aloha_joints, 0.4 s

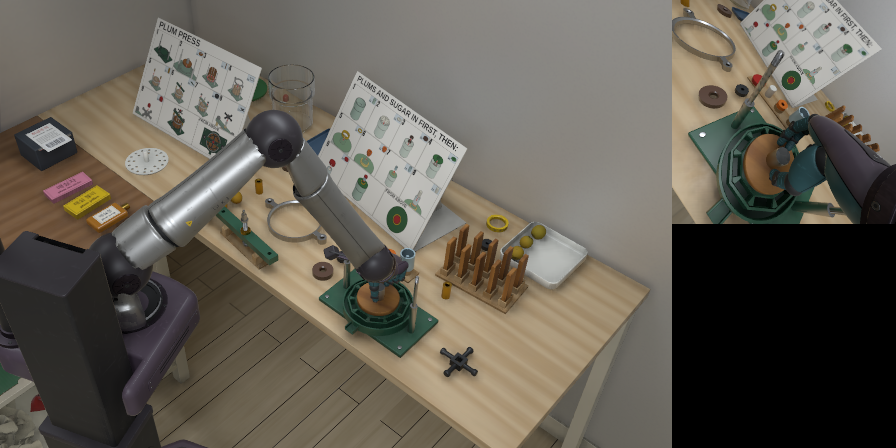R joints 44 59 -14 92 89 39 -127, 454 -369 79, 1 1 -100, 100 0 1, 37, tips 15 20 124, 24 73 126, 6 73 125, -10 40 59, -22 40 53. Torso joints 746. Base. Camera -698 -680 1391, 69 25 -68, 35 -94 1
[0.774, 1.028, -0.237, 1.602, 1.555, 0.685, -2.216, 0.39, 0.015, 0.020, 0.124, 0.024, 0.073, 0.126, 0.006, 0.073, 0.125, -0.010, 0.040, 0.059, -0.022, 0.040, 0.053, 0.746, 0.000, 0.000, 0.000]

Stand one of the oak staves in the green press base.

[0.760, 0.961, -0.258, 1.627, 1.499, 0.700, -2.150, 0.38, 0.015, 0.021, 0.124, 0.024, 0.072, 0.126, 0.006, 0.072, 0.125, -0.010, 0.040, 0.063, -0.022, 0.040, 0.059, 0.746, 0.000, 0.000, 0.000]
